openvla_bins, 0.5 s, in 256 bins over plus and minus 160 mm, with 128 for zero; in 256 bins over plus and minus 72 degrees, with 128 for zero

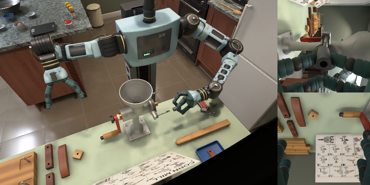R -301 27 711, 23 91 35, 93 -31 21, 112, tips 19 -66 131, 19 66 131, -19 66 131, -19 -66 131. L 161 63 811, -93 34 -16, -10 -64 -77, 14, tips 19 15 109, 19 -15 109, -19 -7 108, -19 6 108. Base. Camera 832, -5 -65 -76

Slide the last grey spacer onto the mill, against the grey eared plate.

128 128 128 128 128 128 255 128 128 128 128 128 128 128 128 128 128 128 128 125 129 127 128 127 128 0 128 128 128 128 128 128 128 128 128 128 128 128 128 128 128
